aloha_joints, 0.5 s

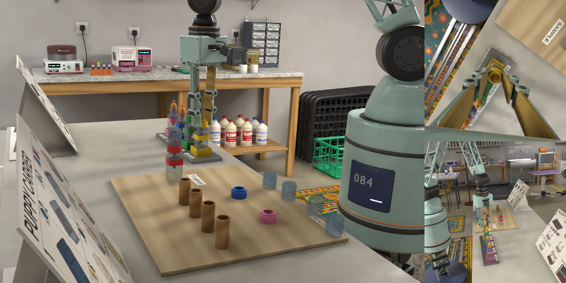R joints 54 28 133 -1 19 -150, 349 -441 127, 0 0 -100, 99 12 0, 36. Torso joints 154. Base. Camera 1223 564 418, -65 -71 -26, -74 67 3
[0.942, 0.492, 2.313, -0.015, 0.335, -2.614, 0.20, 0.154, 0.000, 0.000, 0.000]

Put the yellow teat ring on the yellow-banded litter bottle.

[0.942, 0.496, 2.312, -0.010, 0.330, -1.794, 0.19, 0.154, 0.000, 0.000, 0.000]
